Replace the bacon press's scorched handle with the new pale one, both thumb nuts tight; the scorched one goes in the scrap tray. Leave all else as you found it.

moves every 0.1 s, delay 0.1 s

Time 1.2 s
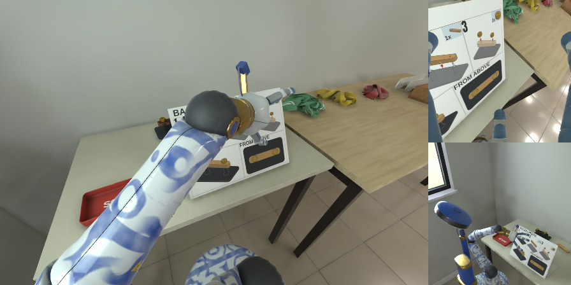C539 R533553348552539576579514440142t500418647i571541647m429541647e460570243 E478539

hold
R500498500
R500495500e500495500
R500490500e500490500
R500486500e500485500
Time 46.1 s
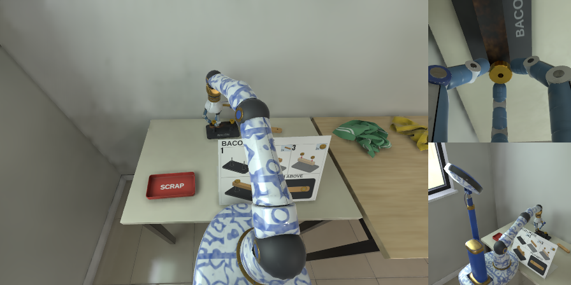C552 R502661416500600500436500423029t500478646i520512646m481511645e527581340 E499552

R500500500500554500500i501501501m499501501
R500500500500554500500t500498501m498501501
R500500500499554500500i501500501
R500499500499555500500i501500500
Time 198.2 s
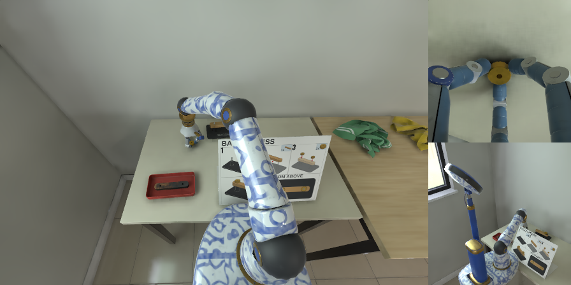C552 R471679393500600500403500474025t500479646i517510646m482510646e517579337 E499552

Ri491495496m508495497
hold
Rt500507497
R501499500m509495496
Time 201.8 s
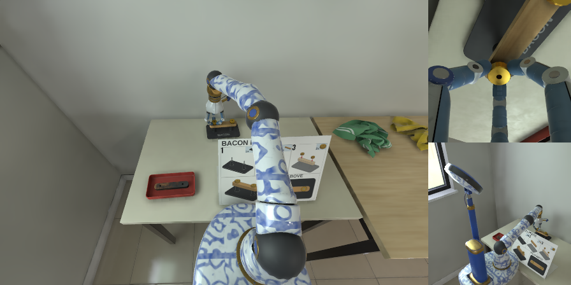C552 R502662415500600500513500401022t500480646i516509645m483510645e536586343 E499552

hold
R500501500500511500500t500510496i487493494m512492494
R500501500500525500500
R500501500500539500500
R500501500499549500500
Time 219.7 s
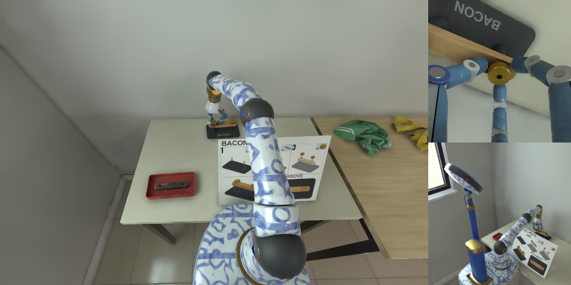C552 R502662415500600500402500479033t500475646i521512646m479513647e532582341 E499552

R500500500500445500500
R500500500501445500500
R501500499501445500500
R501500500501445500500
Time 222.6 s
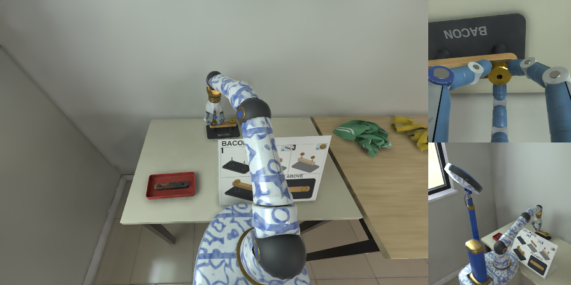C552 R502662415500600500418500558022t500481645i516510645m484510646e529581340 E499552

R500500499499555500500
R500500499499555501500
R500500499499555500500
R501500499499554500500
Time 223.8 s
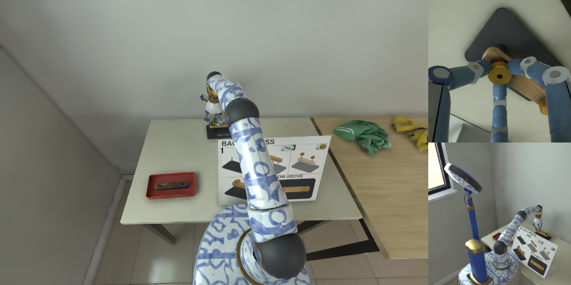C552 R503662415500600500597500523022t500481645i517509645m484509645e519580338 E499552

hold
R500500499500499500500t500507497i490496495m508493495
R500500499500496500500t500502499i496498499m503498499
R500500499500487500500t500499500i501500500m499500500
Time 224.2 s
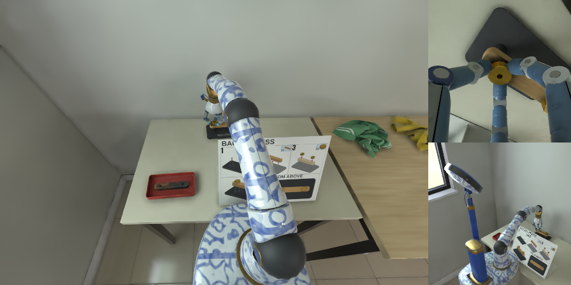C552 R503662415500600500597500524023t500480645i517510646m484510645e519580338 E499552

R500500500500476500500t500499500i501500500m499501500
R500500500500462500500t500498500i501501500m498501500
R500500500500451500500i501500500
R500500500501447500500
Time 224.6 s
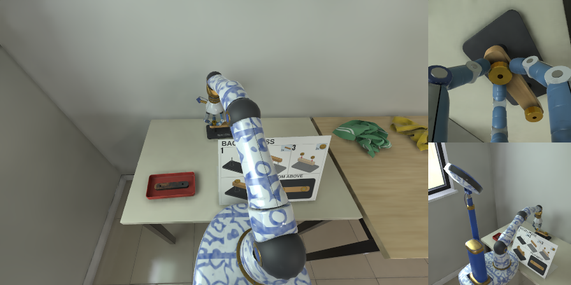C552 R502662415500600500579500561027t500478646i519511646m482511646e521580339 E499552

R500499500501446500500
R500499500500446500500
R500500500500446500500
R500500500500445500500t500499500i501501500m499501500e511503502
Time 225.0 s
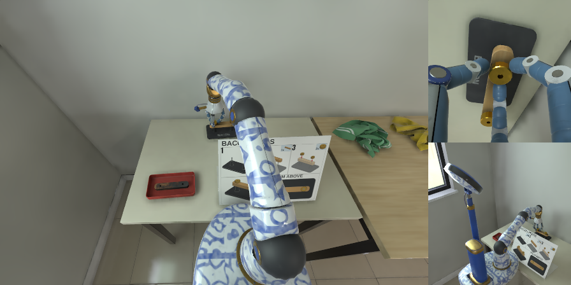C552 R502662415500600500502500600028t500478646i520511646m481511646e524580339 E499552

R500499499501445500500
R500499500501445500500
R500499500500446500500t500499500m499501500
R500500500500446500500t500499501m498501501
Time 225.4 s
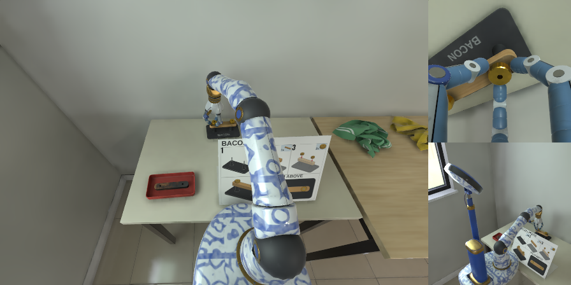C552 R502662415500600500437500578030t500477646i520511646m480512646e528580340 E499552

R500500500500445500500t500499501i501501501
R500500499501445500500t500499501
R500500500501445500500
R500499500501445500500
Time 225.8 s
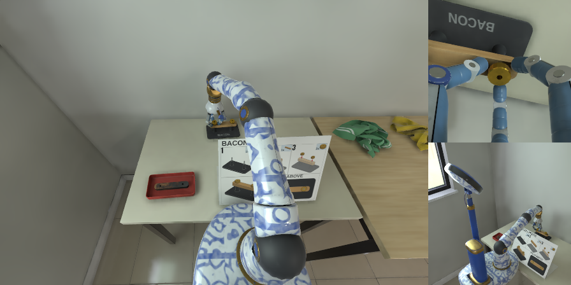C552 R502662415500600500400500499033t500476647i521512647m479513647e531582341 E499552

R500500500500446500500
R500500500500446500500
R500500500501445500500
R500499500501445500500
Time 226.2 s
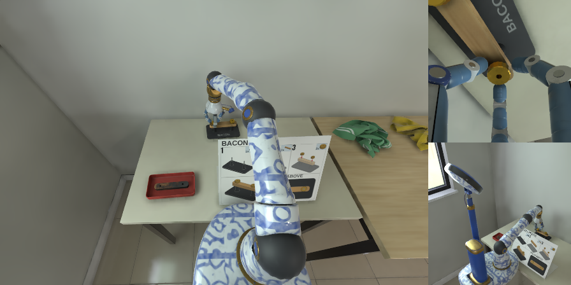C552 R502662415500600500424499435033t500475647i521512647m479513647e533584342 E499552

R500499500501445500500
R500500500501445500500e508505502
R500500500501449500500
R501500500501468500500
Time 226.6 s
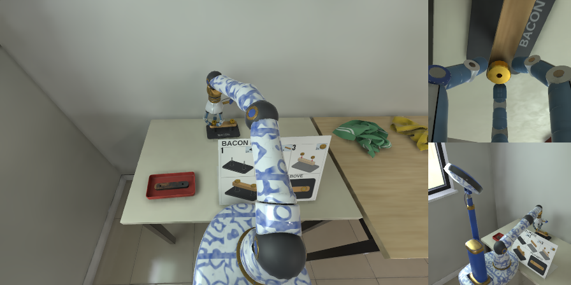C552 R502662415500600500494500400033t500475647i521512647m479513647e536585343 E499552

hold
R500500499500498500500
hold
R500499500
hold
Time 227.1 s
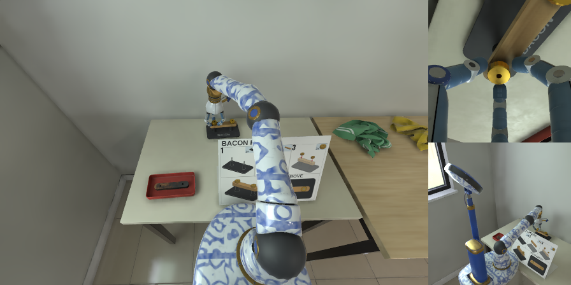C552 R502662415500600500513500401033t500475647i521512647m479513647e537586343 E499552

hold
R500500500500501500500t500503500i497498500m502498500
R500500500500502500500t500505500i495497500m504497500
R500500500500502500500t500505500m504497500
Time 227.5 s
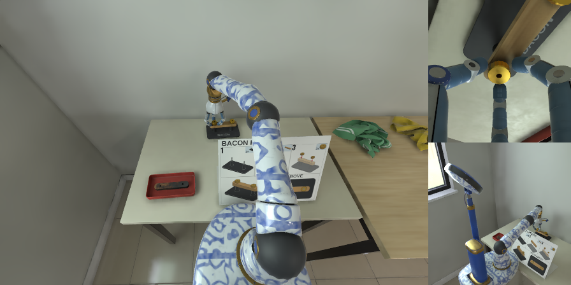C552 R502662415500600500513500401033t500476647i521512647m479512647e537586343 E499552

R500500500500504500500t500502499i497498499m502499499
R500500500500512500500t500505497i493496496m506497497
R500500500500521500500t500509496i488493494m510494495
R500499500500535500500t500510496i487493493m512493494
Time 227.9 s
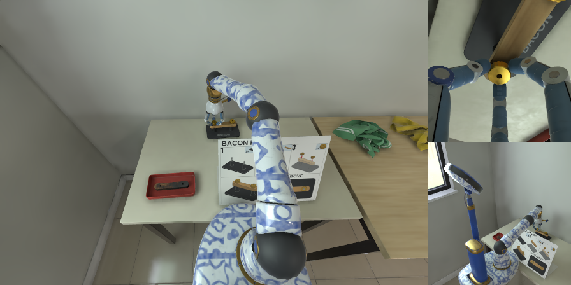C552 R502662415500600500500500400024t500480646i517510646m483510646e536586343 E499552

R500499500499548500500t500510496
R500499499499554500500i487493493m512492494
R500499499499554500500t500510495i486492492m512492493
R500499499500554500500i486492493
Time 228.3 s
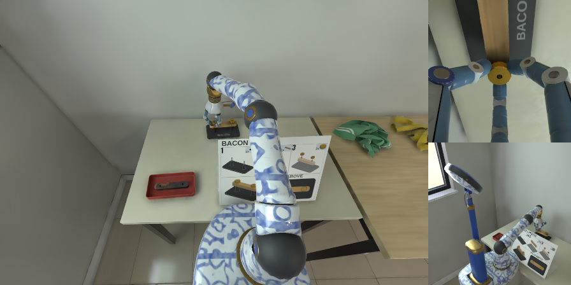C552 R502662415500600500444500417023t500481646i517510646m483510646e534584342 E499552

R500499500500555500500
R500499500499555500500
R500499500499555500500e496500499
R501499499499555500500
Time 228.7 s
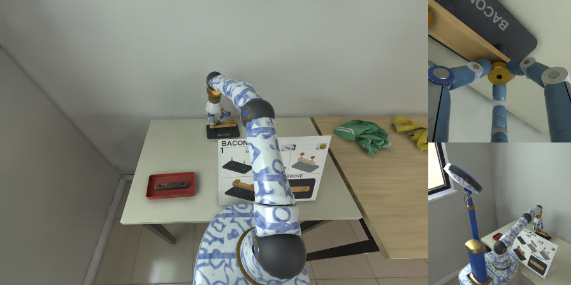C552 R502662415500600500402500482022t500480646i516509646m483509645e531583341 E499552

R501499499499554500500
R500499499500555500500
R500499499500555500500
R501499499499555500500
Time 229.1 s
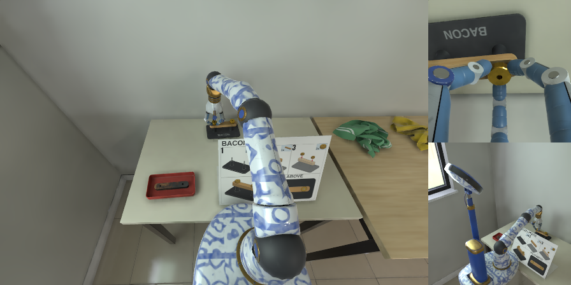C552 R502662415500600500419500558022t500481645i516510646m483509645e529581340 E499552

R501499500499554500500
R501499499500554500500
R501499499500554500500
R501500499499555500500
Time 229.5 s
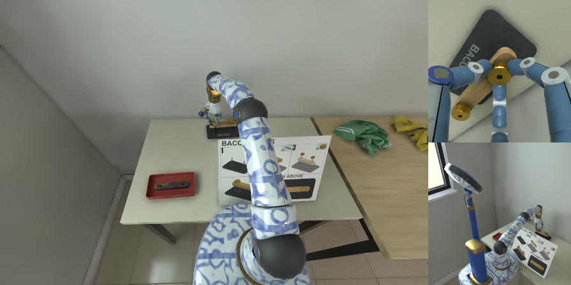C552 R502662415500600500494500600022t500481645i516510646m483510645e525580339 E499552

R500500499499555500500
R501500499500554500500
R501500499500555500500
R501500499499555500500
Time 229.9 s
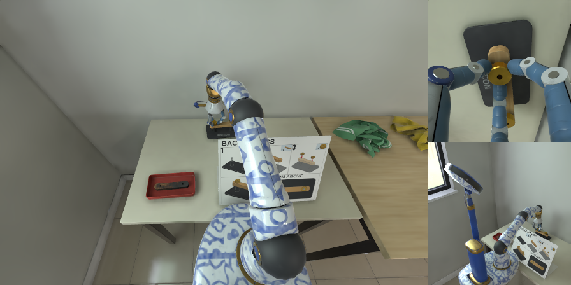C552 R503662415500600500568500573022t500481645i517510646m484510645e522580339 E499552

R500500499499551500500
R500500499500533500500
R500500499500513500500
hold
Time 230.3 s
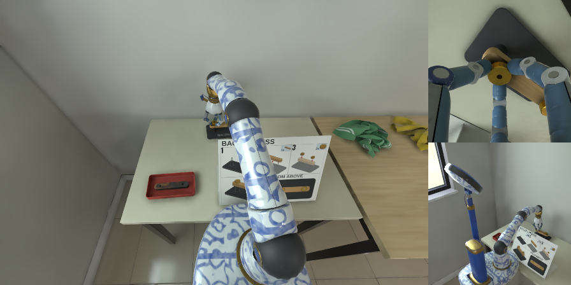C552 R503662415500600500597500525022t500481645i517509646m484509645e520580338 E499552

hold
R501500499500499500500t500508497i489494494m509494496
R501500499500497500500t500503499i496498498m503498499
R500500499500488500500t500499500i501500500m499500500
